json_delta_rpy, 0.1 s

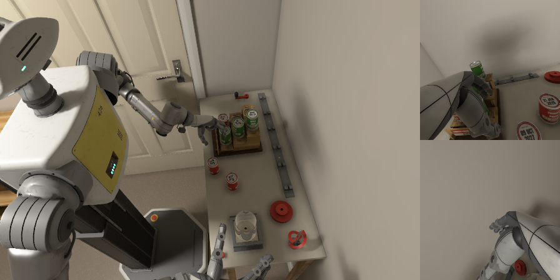R 476 -256 1266, 54 84 1, 78 -49 -38, 104, tips 9 -10 133, 25 112 135, 7 113 135, -11 113 131. L 387 280 965, 27 -23 -94, -91 -38 -17, 70, tips 12 -8 134, 25 -94 136, 7 -94 135, -11 -43 71. Base. Camera 464 -420 1894, -8 60 -80, 99 0 -11

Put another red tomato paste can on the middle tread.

{"right": {"position": {"x": -0.2, "y": -0.4, "z": 0.0}}, "left": {"position": {"x": -3.4, "y": -13.3, "z": -5.2}, "rotation": {"roll": -3.3, "pitch": -1.6, "yaw": -0.1}, "grip": 0.68}}
